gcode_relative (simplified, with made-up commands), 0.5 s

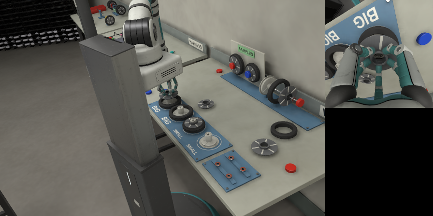R 355 312 93, 0 0 -100, 100 -3 0, 41, tips 0 -28 147, 27 -8 146, 17 23 147, -17 23 147, -27 -9 147. Base. Camera -529 -981 957, 46 72 -53, 77 -61 -17

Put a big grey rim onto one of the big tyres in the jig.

G91 G1 X0.2 Y-2.3 Z-2.8 A0.0 B0.0 C0.0 S25.8
M100 (ring) 0.5 0.6 -0.9
